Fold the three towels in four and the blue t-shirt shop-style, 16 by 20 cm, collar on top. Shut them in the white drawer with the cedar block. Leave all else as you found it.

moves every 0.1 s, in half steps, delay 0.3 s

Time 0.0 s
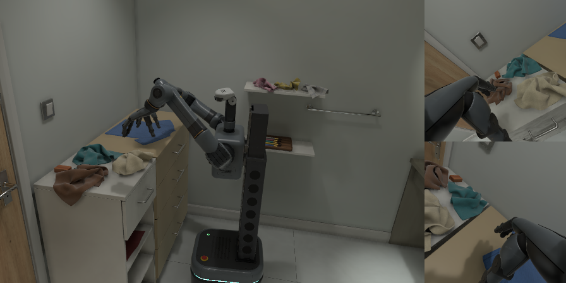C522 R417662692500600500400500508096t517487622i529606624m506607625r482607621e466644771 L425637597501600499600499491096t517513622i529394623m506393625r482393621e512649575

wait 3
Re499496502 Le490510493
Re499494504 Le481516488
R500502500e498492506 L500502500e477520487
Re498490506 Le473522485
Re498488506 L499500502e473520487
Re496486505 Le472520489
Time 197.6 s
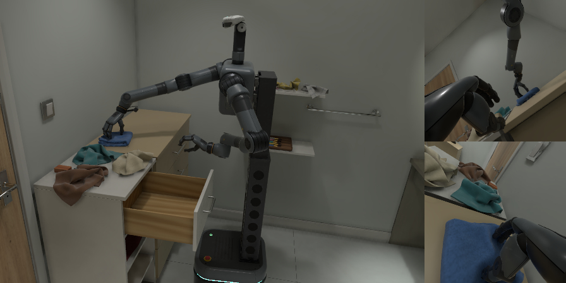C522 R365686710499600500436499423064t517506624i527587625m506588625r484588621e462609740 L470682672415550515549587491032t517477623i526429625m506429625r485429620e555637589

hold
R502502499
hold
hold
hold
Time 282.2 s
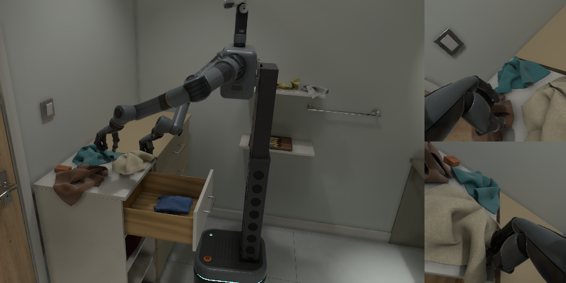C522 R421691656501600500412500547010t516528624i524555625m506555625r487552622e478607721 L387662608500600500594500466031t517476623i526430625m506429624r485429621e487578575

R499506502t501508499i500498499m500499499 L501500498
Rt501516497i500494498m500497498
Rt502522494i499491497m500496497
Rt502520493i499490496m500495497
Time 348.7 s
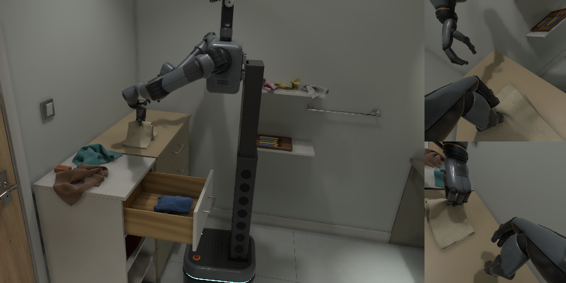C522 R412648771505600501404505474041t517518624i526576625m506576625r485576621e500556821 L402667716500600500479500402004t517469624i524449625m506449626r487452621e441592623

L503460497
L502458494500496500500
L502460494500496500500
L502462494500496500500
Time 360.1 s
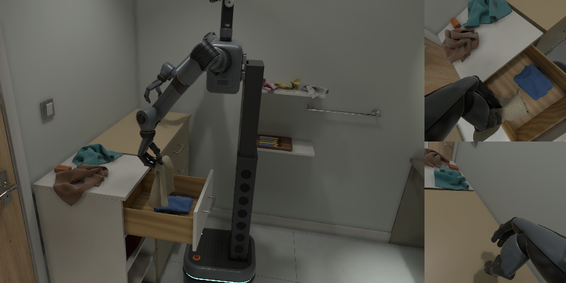C522 R412648771505600501404505474041t517518624i526576625m506576625r485576621e500556821 L448666581563577489576436487003t512470624i524453624m506449626r487452621e495545569

L509528497495500482500
L506520500498500487500
L504514499499500491500
hold
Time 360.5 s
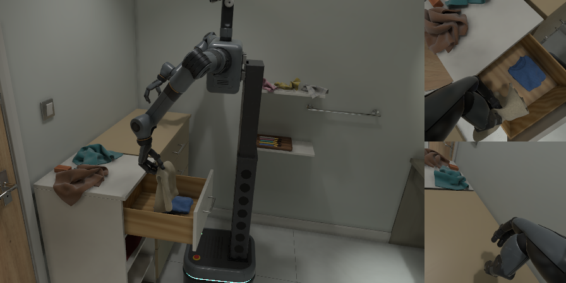C522 R412648771505600501404505474041t517518624i526576625m506576625r485576621e500556821 L450672580574566487565425489003t512470624i524453623m506449626r487452621e487553570

L502502501
hold
hold
hold
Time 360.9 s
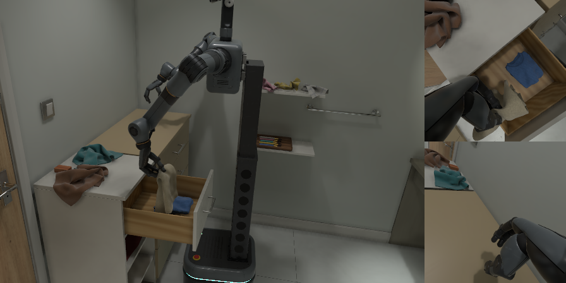C522 R412648771505600501404505474041t517518624i526576625m506576625r485576621e500556821 L451675580578561487561421490003t512470624i524453623m506449626r487452621e484557570

hold
hold
hold
hold
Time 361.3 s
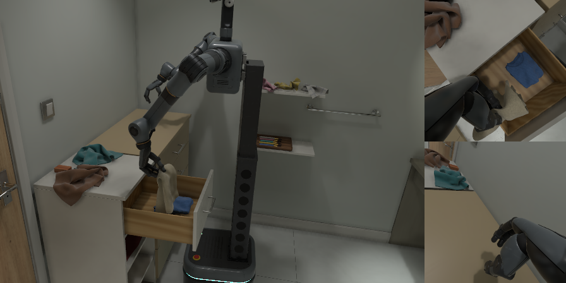C522 R412648771505600501404505474041t517518624i526576625m506576625r485576621e500556821 L451675580578562487561421490003t512470624i523453623m506449626r487452621e484557570

hold
hold
hold
hold
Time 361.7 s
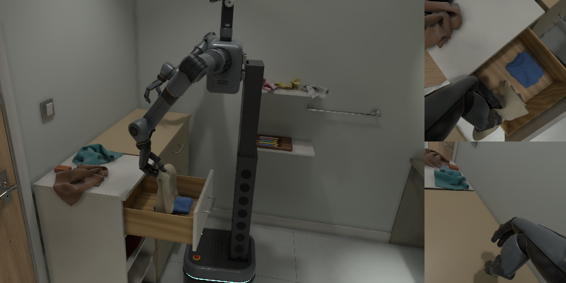C522 R412648771505600501404505474041t517518624i526576625m506576625r485576621e500556821 L451675580578562487561421490003t512470624i523453623m506449626r487452621e484557570

hold
hold
hold
hold
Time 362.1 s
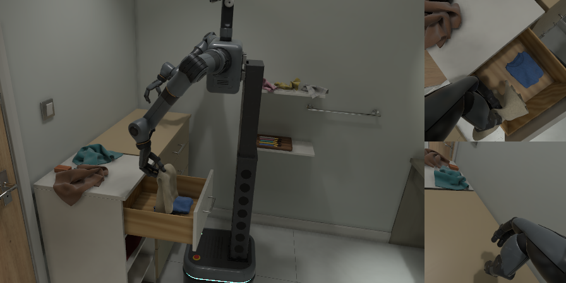C522 R412648771505600501404505474041t517518624i526576625m506576625r485576621e500556821 L451675580578562487561421490003t512470624i524453623m506449626r487452621e484557570

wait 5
L502488499499502498500
L507474498
L511460497499500498500
L517450499499500496500
L522448496499500496500
L527448494499500496500
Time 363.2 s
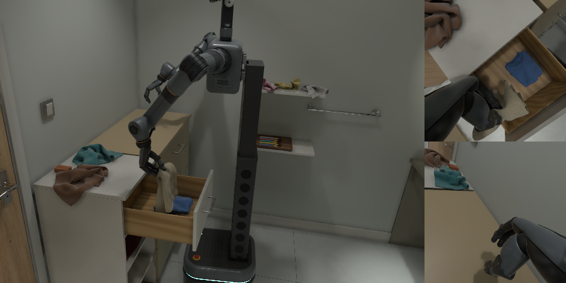C522 R412648770505600501404505474041t517518624i526576625m506576625r485576621e500556821 L452672580578561486560421489003t512470624i523453623m506449626r487452621e485555570

L529452494499500496500
L531456493499500496500
L535462490499500496500
L539466489
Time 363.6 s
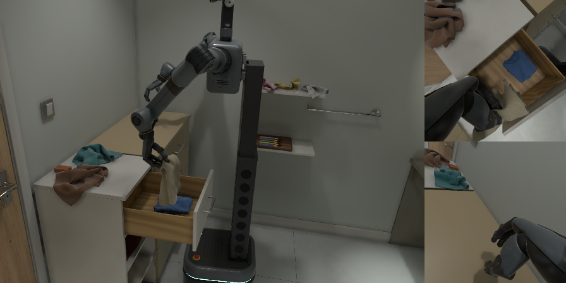C522 R412648771505600501404505474041t517518624i526576625m506576625r485576621e500556821 L455663579579559485559420490003t512470624i523453623m506449626r487452621e491547570

L545468489
L552470487
L555474485
L557480486
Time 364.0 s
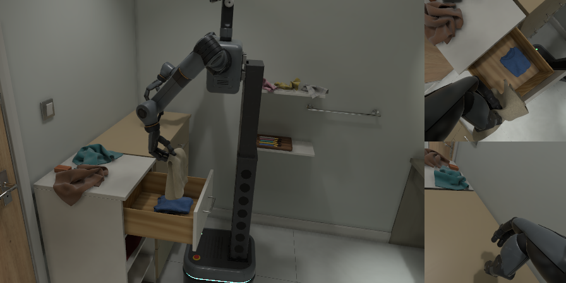C522 R412648771505600501404505474041t517518624i526576625m506576625r485576621e500556821 L464652577580558485557418490003t512470624i523453623m506449626r487452621e499539571

L557488486
L558496489
L560500489
L564502488
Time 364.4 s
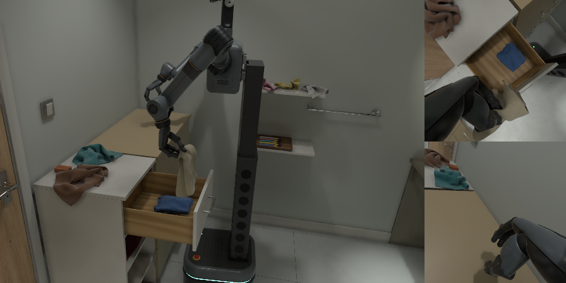C522 R412648771505600501404505474041t517518624i526576625m506576625r485576621e500556821 L475647574580558485557418490003t512470624i523453623m506449626r487452621e507530574

L564504488e525480514
L562506490
L555506490
L549508490
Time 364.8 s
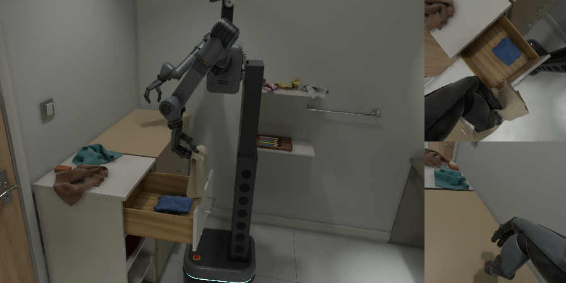C522 R412648770505600501404505474041t517518624i526576625m506576625r485576621e500556821 L489646572581557485557418490003t512470624i523453623m506449626r487452621e513524577

L540516493
L533528494
L529546494
L526560498
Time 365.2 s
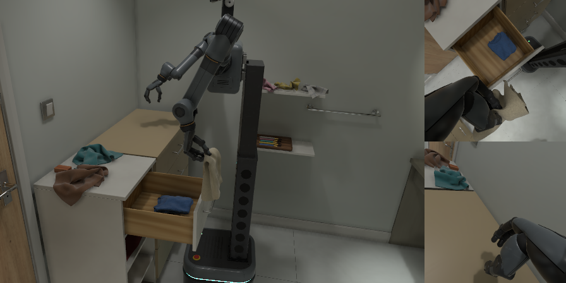C522 R412648771505600501404505474041t517518624i526576625m506576625r485576621e500556821 L500648570581557485557418490003t512470624i523453623m506449626r487452621e516521580

L521562498
L511558499
L495552503
L479544508
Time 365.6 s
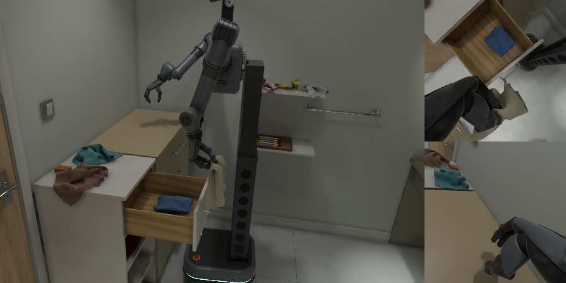C522 R412648771505600501404505474041t517518624i526576625m506576625r485576621e500556821 L508657569581557485556418490003t512470624i523453623m506449626r487452621e512526576

L461538511
L450536512
L448536511
L448538511
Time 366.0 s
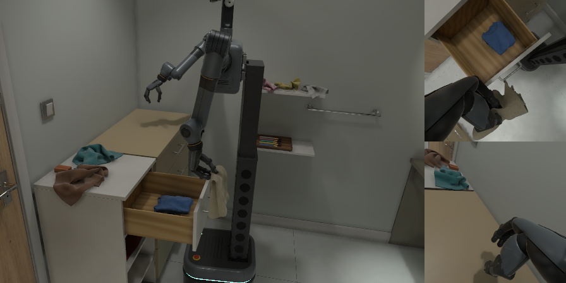C522 R412648770505600501404505474041t517518624i526576625m506576625r485576621e500556821 L508669569581557485556418490003t512470624i523453623m506449626r487452621e505535571

L453536511499500502500
L455536509501500504500
L455536509501500504500
L457536510501500504500
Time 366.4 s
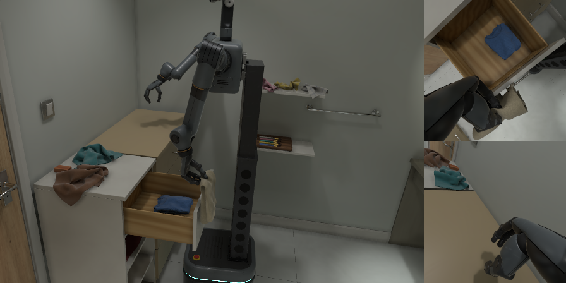C522 R412648771505600501404505474041t517518624i526576625m506576625r485576621e500556821 L498676571581557485556418490003t512470624i523453623m506449626r487452621e499545569

L455534509500500506500
L455534509
L455536509501500504500
L456536507501500504500e471534506
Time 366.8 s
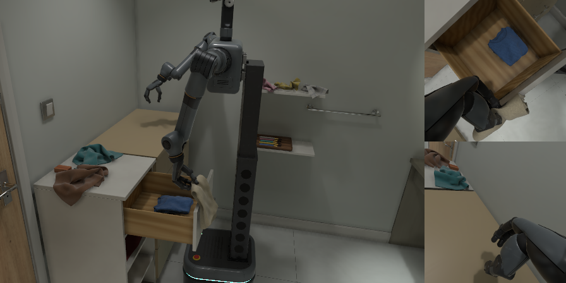C522 R412648771505600501404505474041t517518624i526576625m506576625r485576621e500556821 L488685573580559486558419490003t512470624i523453623m506449626r487452621e493554568

L460530509501500504500e475528507
L464526508501500504500e477524507
L474520504499500504500
L482512503
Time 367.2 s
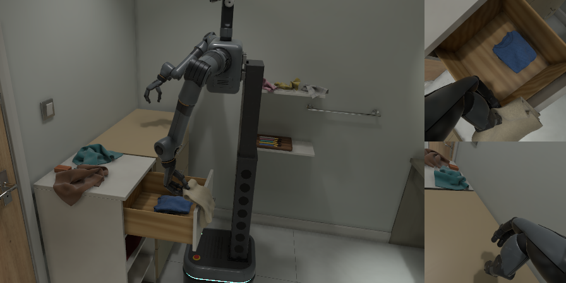C522 R412648770505600501404505474041t517518624i526576625m506576625r485576621e500556821 L479693575578562486561421489003t512470624i524453623m506449626r487452621e487562569

L491506501
hold
hold
hold
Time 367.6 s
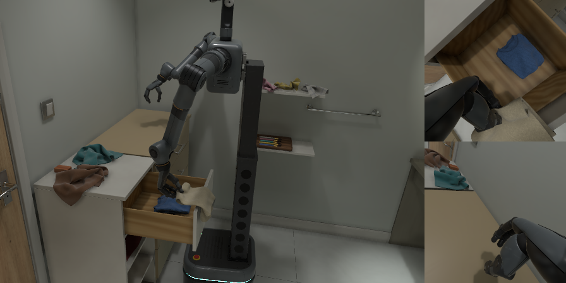C522 R412648771505600501404505474041t517518624i526576625m506576625r485576621e500556821 L471698577576564486563423489003t512470624i524453624m506449626r487452621e484566570

hold
hold
hold
hold
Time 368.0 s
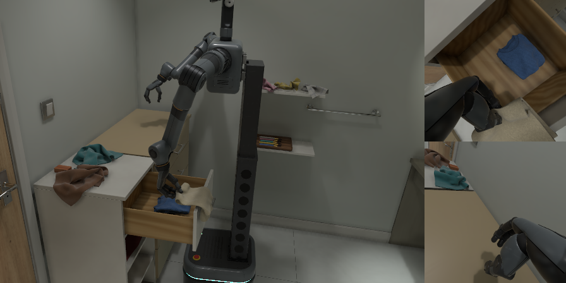C522 R412648771505600501404505474041t517518624i526576625m506576625r485576621e500556821 L471699577576564486563423490003t512470624i524453624m506449626r487452621e483567570

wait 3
L498504501501500502500
L495510503
L493514502
L489518503501500502500
L487522502501500504500
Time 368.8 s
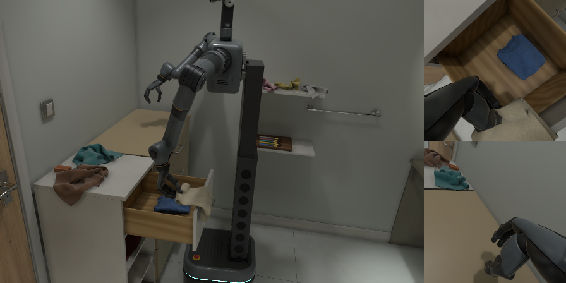C522 R412648771505600501404505474041t517518624i526576625m506576625r485576621e500556821 L470699577575564487564424489003t512470624i524453624m506449626r487452621e483567570

L489522503501500504500
L487522502501500504500i499509496
L486524504501500504500
L487524502501500504500
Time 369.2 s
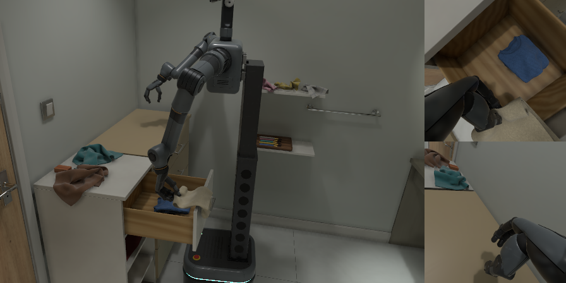C522 R412648771505600501404505474041t517518624i526576625m506576625r485576621e500556821 L468704577574566487565425489003t512470624i524453624m506449626r487452621e482570571

L489522503501500504500
L488522505501500504500
L487522502501500504500
L487524502500500506500
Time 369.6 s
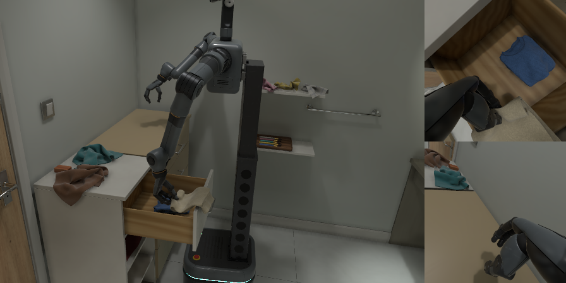C522 R412648771505600501404505474041t517518624i526576625m506576625r485576621e500556821 L465709578572568488567427488003t512470624i524452624m506449627r487452621e480575573

L489524501500500506500
L489522501502500507500
L489522501501500509500
L489524503500500508500
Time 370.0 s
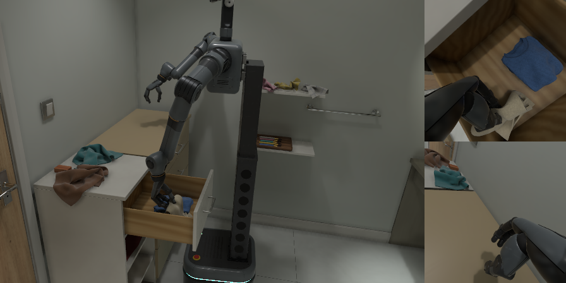C522 R412648771505600501404505474041t517518624i526576625m506576625r485576621e500556821 L462714579569571488570430488003t512470624i524452624m506449627r487452621e479579574

L489524503500500506500
L489522503502500507500
L487522502501500509500
L487522502500500508500
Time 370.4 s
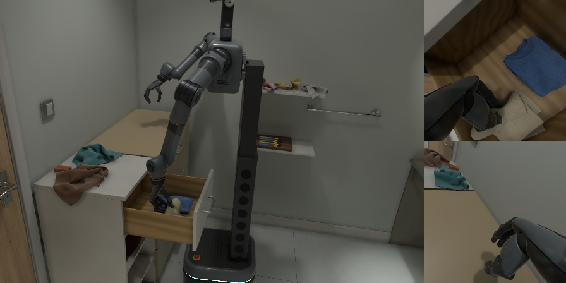C522 R412648771505600501404505474041t517518624i526576625m506576625r485576621e500556821 L460719579566575489574433487003t512469624i524452624m506449627r487452621e479584576

L487522502500500506500
L487520502501500509500
L485520502503500511500
L482520503501500511500
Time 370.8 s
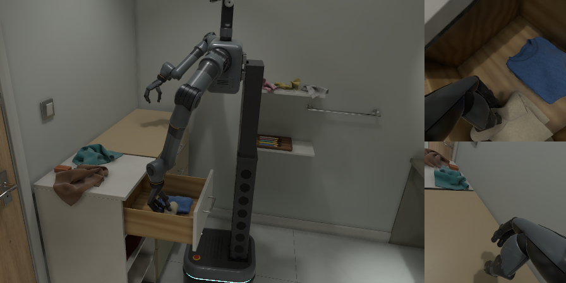C522 R412648771505600501404505474041t517518624i526576625m506576625r485576621e500556821 L457725579562578489577438487003t512469624i524452624m506449627r487452621e479588577

L480518502501500511500
L482516503503500511500
L480516504503500511500
L480516504503500511500
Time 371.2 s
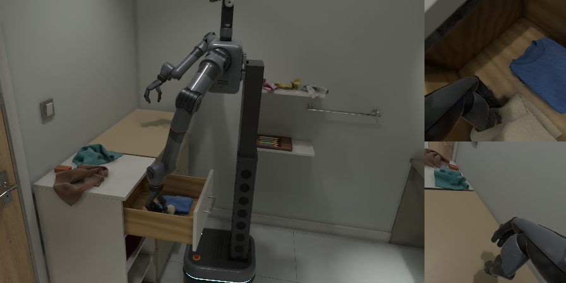C522 R412648771505600501404505474041t517518624i526576625m506576625r485576621e500556821 L454729580556582490581443486003t512469624i524452624m506448627r487452621e479593579

L480514504502500513500
L478512504502500515500
L480512504502500513500m500511494
L481510500502500513500
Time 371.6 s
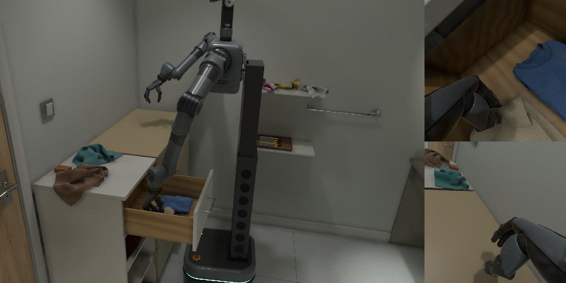C522 R412648771505600501404505474041t517518624i526576625m506576625r485576621e500556821 L449733581549587492586451485003t512469624i524451624m506448627r487452621e481597581

L482510503503500511500
L487506500501500509500
L489502501500500506500
L496502501
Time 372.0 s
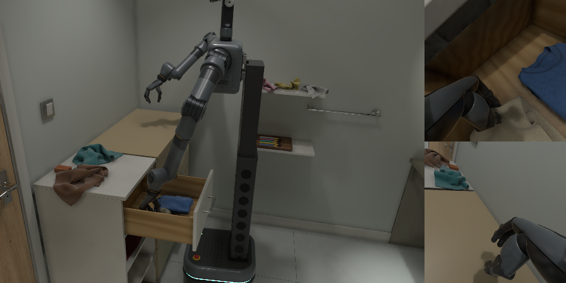C522 R412648771505600501404505474041t517518624i526576625m506576625r485576621e500556821 L444735582541591493590459484003t512468624i524451624m506448627r487452621e485601582

L500502500499498502500
hold
hold
hold
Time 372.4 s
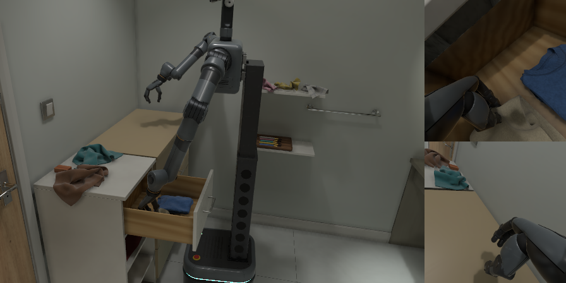C522 R412648771505600501404505474041t517518624i526576625m506576625r485576621e500556821 L442736582537593494591463484003t512468624i524451624m506448627r487452621e487604583

hold
L498500499501500502500t506480494i499508497m500508495r500498501
L498500501501500504500t505493498i501494501m500494499r499488502
L498498501501500504500t505509500i502481502m500485499r498478501
L498498501501500504500t504514500i502478501m500479498r498477499
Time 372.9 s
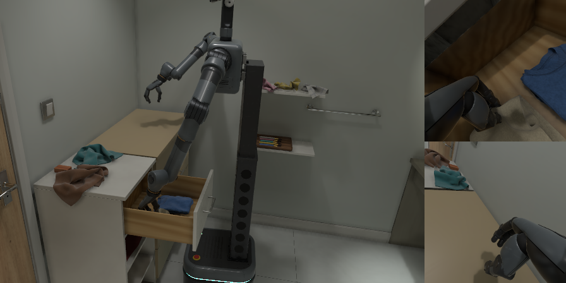C522 R412648771505600501404505474041t517518624i526576625m506576625r485576621e500556821 L442736582536593494592463484003t512468624i524451624m506448627r487452621e488604583

L498500499501500504500t503517500i502479499m500482497
L498500499501500504500t501510500m500490498r499492499
L498498501501500504500t500503500i501495499
L498500501501500504500r500498500
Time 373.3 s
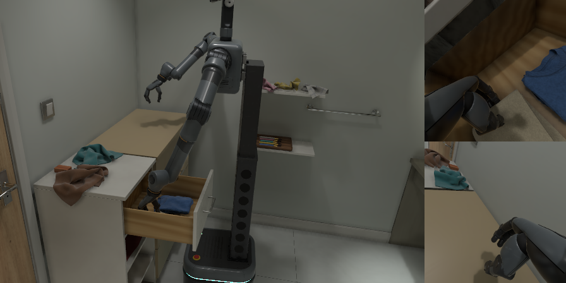C522 R412648771505600501404505474041t517518624i526576625m506576625r485576621e500556821 L441736582533594494593466484030t517477624i525432626m506430626r485429621e490605583

L498500501501500504500
L500498500501500504500
L498498501501500504500
L498498501501500504500
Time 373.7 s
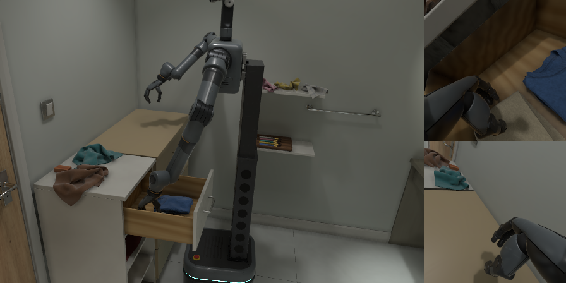C522 R412648771505600501404505474041t517518624i526576625m506576625r485576621e500556821 L441736582530595495594469484043t517483623i526424625m506424624r485424621e493606583

L498498499501500504500
L498498499501500504500
L500498500501500504500
L498496501501500504500
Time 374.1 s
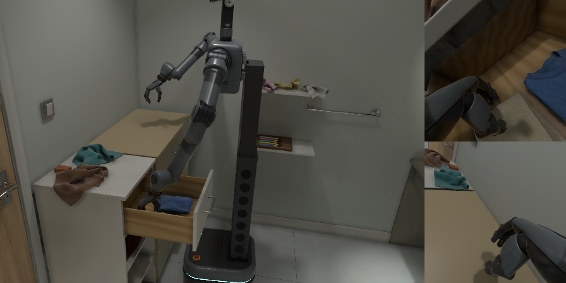C522 R412648771505600501404505474041t517518624i526576625m506576625r485576621e500556821 L440736582527596495595472484042t517483624i526424625m506424624r485424621e495607583

L498498501
hold
hold
hold
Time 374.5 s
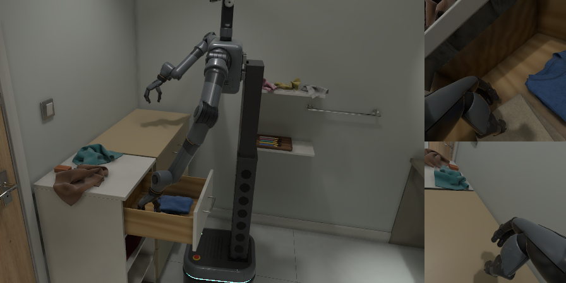C522 R412648771505600501404505474041t517518624i526576625m506576625r485576621e500556821 L439735583524597496596476483042t517483624i526424625m506424624r485424621e498608583

hold
L497494503502500507500
L493488504503500511500
L495482503502500513500
L496476499502500513500
